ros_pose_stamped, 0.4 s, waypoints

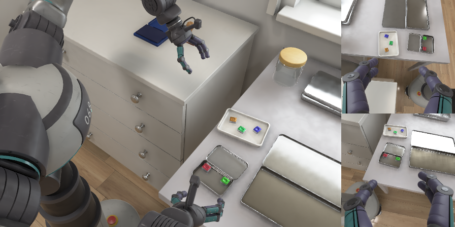R 313 -154 172, 47 58 -67, 85 -50 15, 56, tips 0 -35 96, 8 32 97, -8 32 97. L 367 189 204, 47 -46 -76, -70 -72 0, 56, tips 0 35 96, 8 -32 97, -8 -32 97. Camera 228 -396 713, 8 64 -76, 99 -13 0
right_pose: {position: {x: 0.3135, y: -0.1538, z: 0.1723}, orientation: {x: -0.778, y: -0.478, z: -0.384, w: 0.138}}
right_gripper: {position: 0.0562}
right_thumb: {thumb_x: 0.0000, thumb_y: -0.0351, thumb_z: 0.0965}
right_index: {index_x: 0.0076, index_y: 0.0324, index_z: 0.0972}
right_middle: {middle_x: -0.0076, middle_y: 0.0324, middle_z: 0.0972}
left_pose: {position: {x: 0.3668, y: 0.1887, z: 0.2045}, orientation: {x: 0.868, y: -0.352, z: 0.323, w: 0.132}}
left_gripper: {position: 0.0562}
left_thumb: {thumb_x: 0.0000, thumb_y: 0.0350, thumb_z: 0.0964}
left_index: {index_x: 0.0076, index_y: -0.0325, index_z: 0.0970}
left_middle: {middle_x: -0.0076, middle_y: -0.0325, middle_z: 0.0970}

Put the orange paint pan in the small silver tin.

right_pose: {position: {x: 0.3266, y: -0.1143, z: 0.0878}, orientation: {x: -0.812, y: -0.436, z: -0.374, w: 0.108}}
right_gripper: {position: 0.0373}
right_thumb: {thumb_x: 0.0000, thumb_y: -0.0251, thumb_z: 0.0965}
right_index: {index_x: 0.0076, index_y: 0.0212, index_z: 0.0972}
right_middle: {middle_x: -0.0076, middle_y: 0.0212, middle_z: 0.0972}
left_pose: {position: {x: 0.4268, y: 0.1648, z: 0.1327}, orientation: {x: 0.898, y: -0.344, z: 0.266, w: 0.062}}
left_gripper: {position: 0.0349}
left_thumb: {thumb_x: 0.0000, thumb_y: 0.0254, thumb_z: 0.0965}
left_index: {index_x: 0.0076, index_y: -0.0212, index_z: 0.0971}
left_middle: {middle_x: -0.0076, middle_y: -0.0212, middle_z: 0.0971}
